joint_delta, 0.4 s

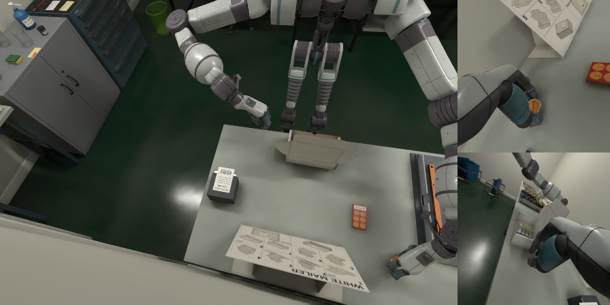R joints 46 76 -36 130 -79 48 141, 488 -217 148, 5 20 -98, 27 94 20, 8, tips 22 44 153, 30 73 155, 6 72 155. L joints 84 36 -56 46 88 -55 -43, 940 380 21, 1 -1 -100, -78 62 -2, 41, tips 21 -21 153, 30 -82 155, 6 -83 154. Torso joints 484. Base. Camera 1125 -102 1094, -43 -21 -88, -24 96 -12

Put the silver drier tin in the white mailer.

R501499500499500501500499t500500500i500500500m500500500 L498499502499502504497481t501484498i500509498m500506498
